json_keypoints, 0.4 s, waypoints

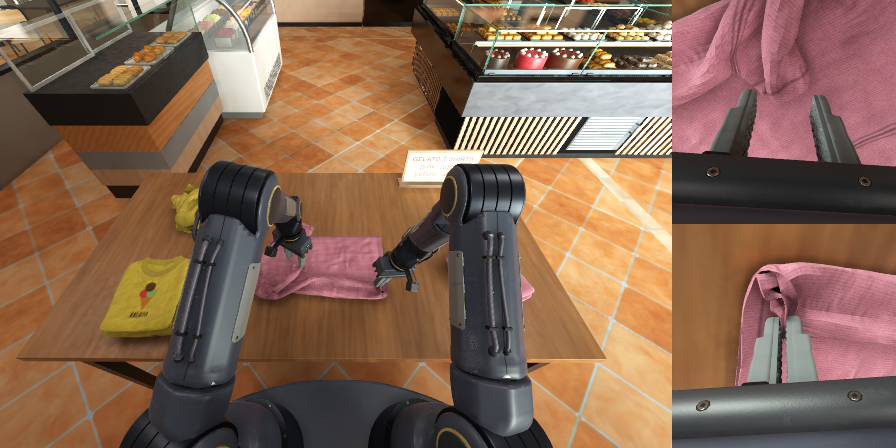R 478 -136 826, 0 34 -94, -24 91 33, 4. L 534 126 873, -1 0 -100, 56 83 0, 41. Base. Head 0 49. Camera 52 0 1593, 66 0 -75, 0 -100 0
{"right": {"points": [477.6, -176.8, 938.7, 480.9, -146.6, 822.0, 475.1, -125.0, 829.8]}, "left": {"points": [535.0, 126.3, 993.4, 551.1, 151.4, 873.3, 517.4, 101.0, 873.5]}, "base": [0.0, 0.0, 0.000], "head": [0.000, 0.850]}

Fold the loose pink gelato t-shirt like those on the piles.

{"right": {"points": [477.5, -176.9, 938.7, 480.7, -146.2, 822.2, 475.2, -125.6, 829.6]}, "left": {"points": [533.0, 118.2, 955.8, 545.7, 146.0, 835.9, 519.7, 91.2, 835.8]}, "base": [0.0, 0.1, 0.000], "head": [0.002, 0.850]}
